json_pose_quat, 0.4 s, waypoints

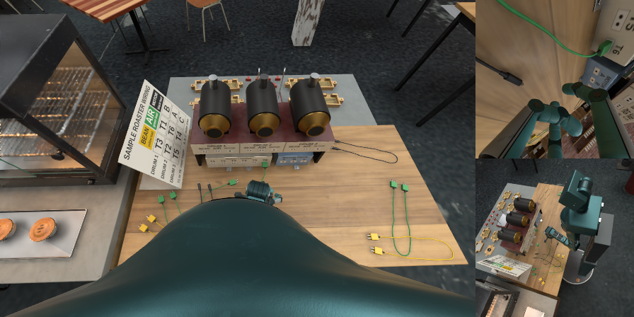R 368 -155 63, 44 -51 -74, 49 -55 68, 33, tips 0 29 104, 20 12 152, -20 11 153. Base. Head -3 60. Camera 96 -3 852, 50 -2 -87, -5 -100 0
{"arm": {"position": [0.368, -0.155, 0.063], "rotation": [0.342, 0.871, 0.331, 0.123], "gripper": 0.033, "thumb": [0.000, 0.029, 0.104], "index": [0.020, 0.012, 0.152], "middle": [-0.020, 0.011, 0.153]}, "base": [0.000, 0.000, 0.000], "head": [-0.050, 1.052]}

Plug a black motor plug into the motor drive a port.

{"arm": {"position": [0.361, -0.148, 0.068], "rotation": [0.342, 0.883, 0.300, 0.112], "thumb": [0.000, 0.030, 0.106], "index": [0.020, 0.011, 0.153], "middle": [-0.020, 0.012, 0.153]}, "head": [-0.038, 1.052]}
